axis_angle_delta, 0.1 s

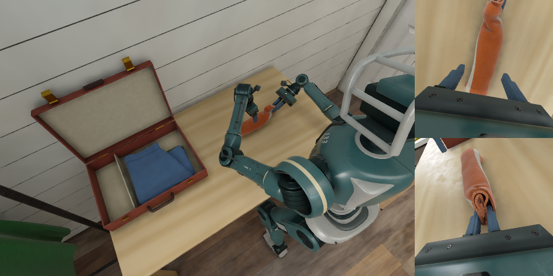R 519 -127 38, 1 81 -59, 100 -6 -8, 14. L 512 45 111, 1 -23 -97, -100 -4 0, 83. Base. Camera -37 514 1006, 51 -20 -84, -49 -87 -9

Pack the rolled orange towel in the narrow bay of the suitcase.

right position: 0.0 0.0 -0.1; rotation: -0.47 0.75 -0.47 0.3; gripper: 1.0
left position: 0.0 -2.4 -0.3; rotation: 0.97 -0.05 -0.25 6.0; gripper: 8.7
base: 0.0 0.0 0.0
